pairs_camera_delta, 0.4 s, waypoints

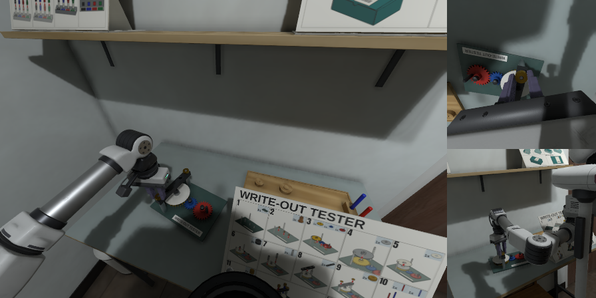R -228 162 535, 0 78 62, -100 -5 7, 24. Base. Camera 1473, 0 -78 -63

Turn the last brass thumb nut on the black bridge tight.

position x=+1 y=+0 z=-1 rotation rx=+0.0 ry=-1.4 rz=-1.4 grip=+15 | base forward=+0 left=+0 turn_left=+0.0
